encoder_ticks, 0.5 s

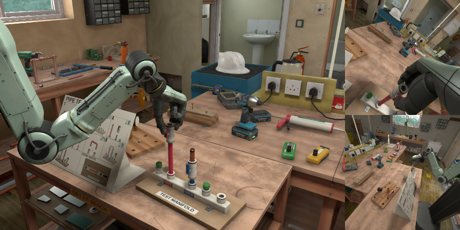R joints 56 7 123 21 -97 -26, 415 -337 1112, 2 -1 -100, 93 -36 2, 30, tips 19 32 148, 31 82 150, 8 80 150, -14 52 68. Torso joints 834. Base. Camera -436 -675 1516, 87 33 -37, 35 -94 -2
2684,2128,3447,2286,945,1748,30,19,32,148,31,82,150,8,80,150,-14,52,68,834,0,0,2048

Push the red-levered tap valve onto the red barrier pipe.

2684,2123,3440,2285,957,1744,15,21,59,139,29,67,146,8,67,145,-14,52,68,834,0,0,2048
